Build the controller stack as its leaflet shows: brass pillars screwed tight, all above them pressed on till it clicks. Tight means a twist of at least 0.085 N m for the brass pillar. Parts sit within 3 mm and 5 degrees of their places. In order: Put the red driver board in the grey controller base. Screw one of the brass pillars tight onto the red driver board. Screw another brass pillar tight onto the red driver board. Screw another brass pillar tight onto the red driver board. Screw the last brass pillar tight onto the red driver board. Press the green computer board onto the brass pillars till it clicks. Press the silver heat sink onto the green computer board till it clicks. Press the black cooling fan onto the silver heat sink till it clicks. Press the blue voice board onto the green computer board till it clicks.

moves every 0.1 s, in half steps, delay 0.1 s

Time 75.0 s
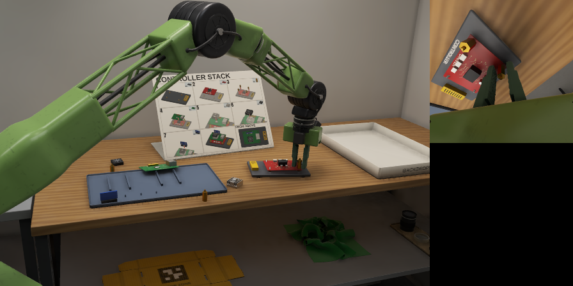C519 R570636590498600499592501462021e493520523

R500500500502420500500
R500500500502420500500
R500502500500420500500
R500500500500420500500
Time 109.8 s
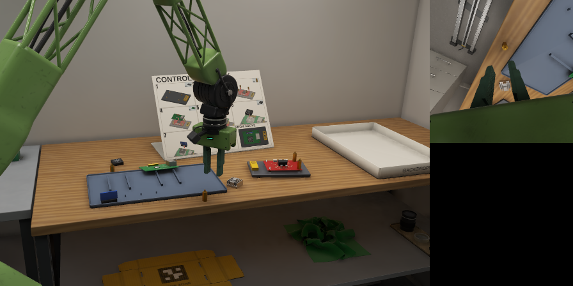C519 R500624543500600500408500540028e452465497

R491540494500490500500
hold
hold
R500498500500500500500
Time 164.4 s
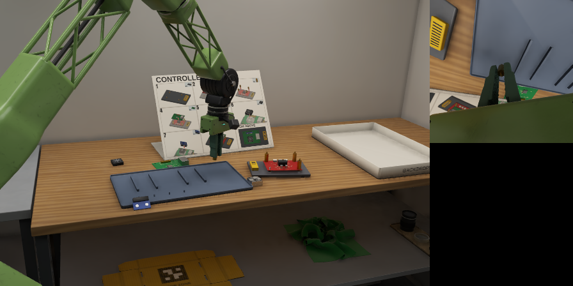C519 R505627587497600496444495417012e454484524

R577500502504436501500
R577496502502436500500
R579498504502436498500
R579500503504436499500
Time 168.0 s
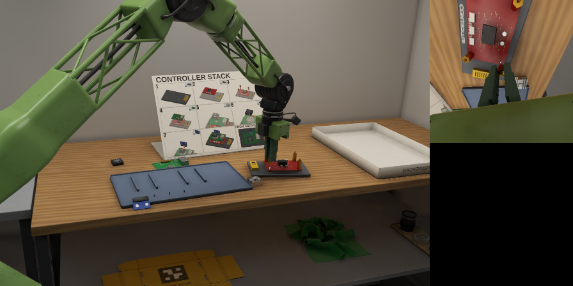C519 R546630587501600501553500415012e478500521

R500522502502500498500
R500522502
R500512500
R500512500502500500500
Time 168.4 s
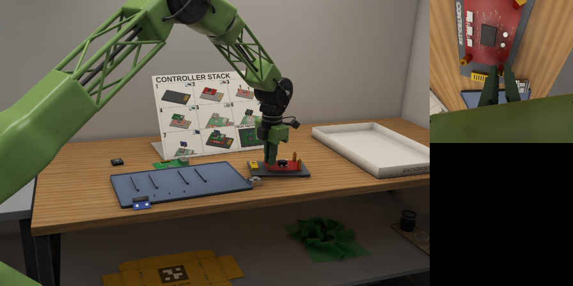C519 R546633588502600502553501415012e478502522

R500516500
hold
hold
R500506500
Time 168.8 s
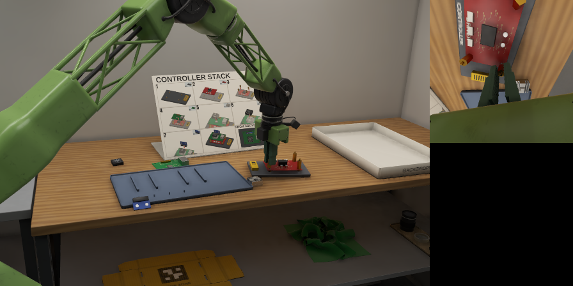C519 R546633588502600503553502415012e478501521

R500494500
R500484500
R500476500
hold
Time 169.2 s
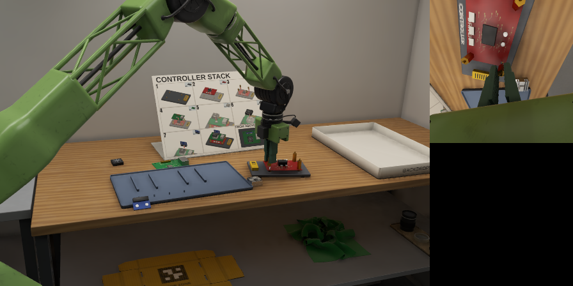C519 R546631588502600503553502415012e478501521

R500496500
hold
hold
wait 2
R500512502505500497500
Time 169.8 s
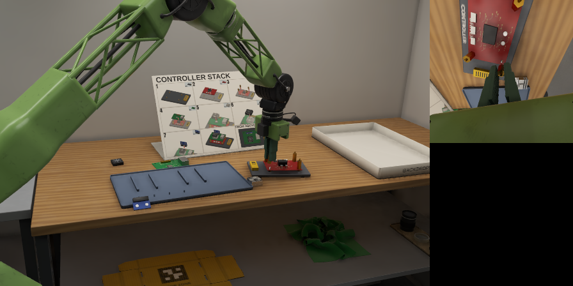C519 R546630588502600503553501415012e477500521

R497524503508500493500
R498522502508500493500
R500512500
R500512500500500500500
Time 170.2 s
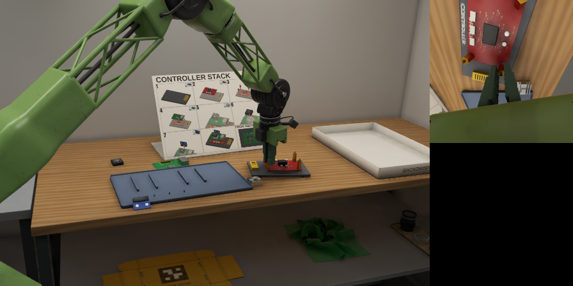C519 R546633588506600508554503416012e477499520

R500516500
hold
hold
R500506500
R500494500
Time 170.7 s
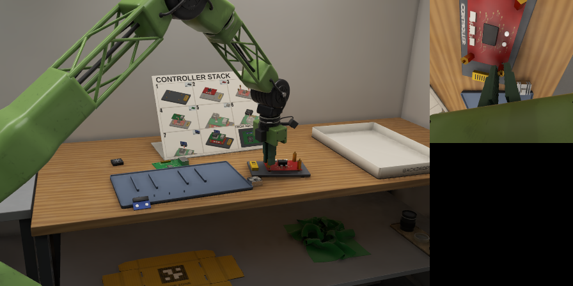C519 R546633588506600507554503416012e477499520

R500484500
R500476498
hold
R500496500
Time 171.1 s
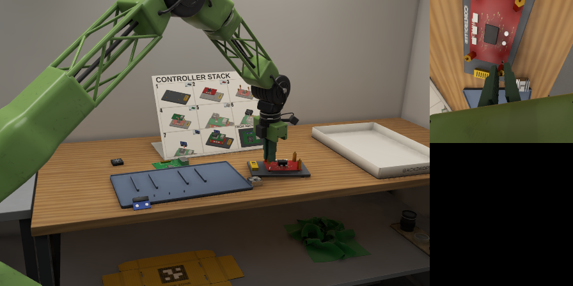C519 R546630588505600507554503416012e476498520

hold
hold
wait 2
R504506501500500498500
R508510502503500495500
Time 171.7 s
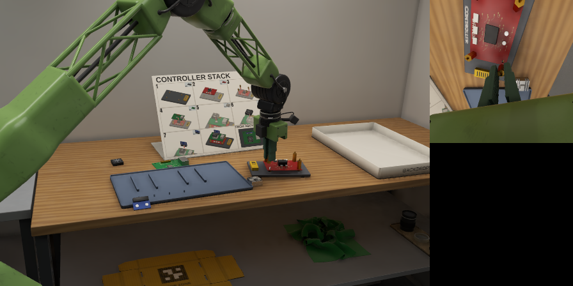C519 R546630588505600507553503416012e476497519

R506514501
R502514498
R502514500
R500510500
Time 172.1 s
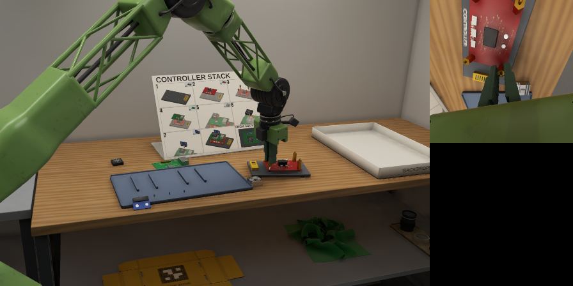C519 R547632588508599508554503416012e477498520

R500510500
R500510500
R500506500
hold
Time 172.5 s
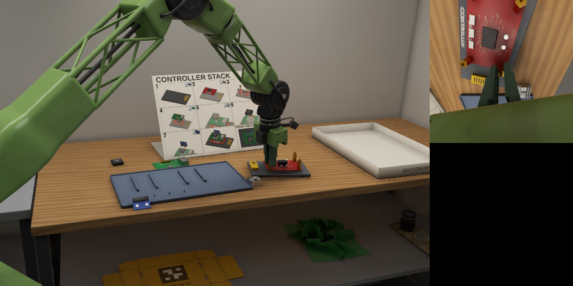C519 R547634588508599508554503416012e477499521

hold
R500506500500500500515
hold
hold
hold
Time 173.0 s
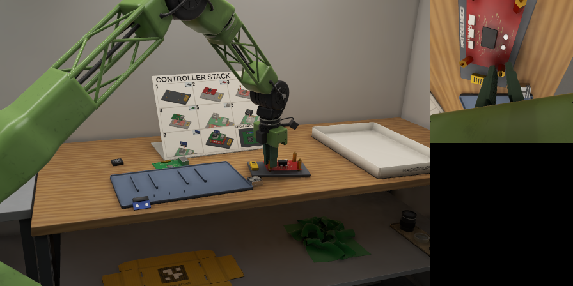C519 R547635588508599508554502416025e477500521

R498484500
R498458500500500502500
R498446498497500505500
R498456498492502507500
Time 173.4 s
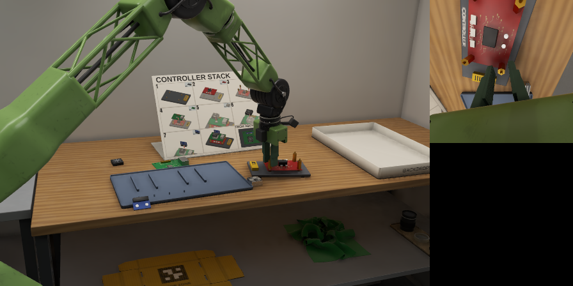C519 R547631588507599508554503416027e476498520

R498480498490502508500
R496502499490500510500
R500512500492500507500
R500508500
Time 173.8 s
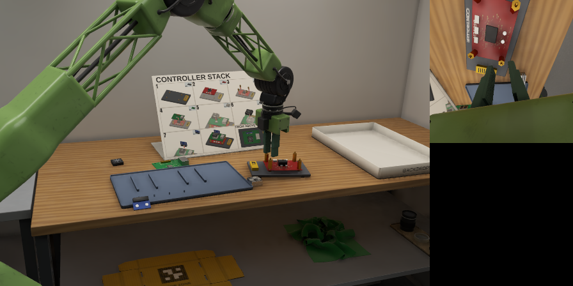C519 R546625588501600501553501415027e476498520

hold
hold
hold
R500500500
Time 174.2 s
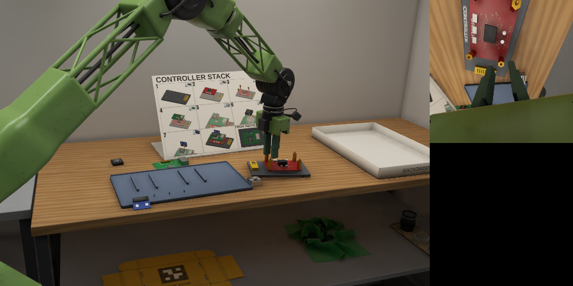C519 R546626588500600500553500415027e477499521

hold
hold
R500512500500500502494
R500526500
R502532500
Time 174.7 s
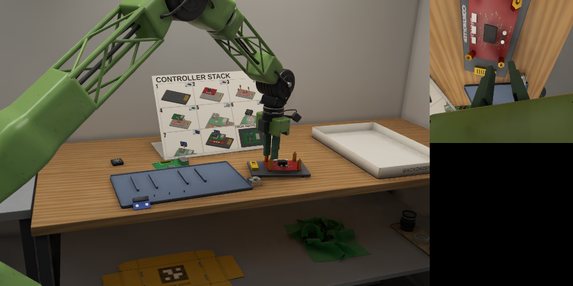C519 R546628588500600500553500415025e477500521

R500530500
R500528500
R500524500
R500512500
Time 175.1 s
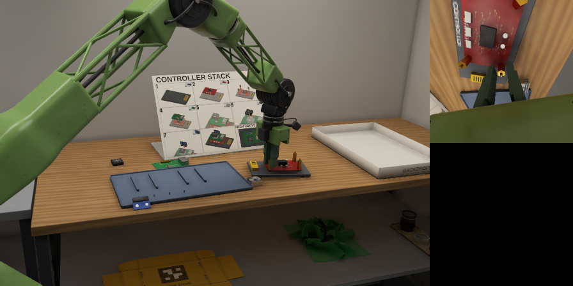C519 R547635588500600500553500415021e479503523

R500504500
hold
hold
R500500500500508500486
R500500500500520500500
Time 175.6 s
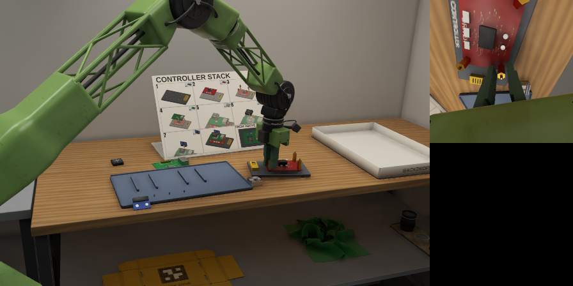C519 R547636588500600500552500415021e480504523

R500500500500544500500
R500500500500568500500
R500500500500578500500
R500500500500580500500
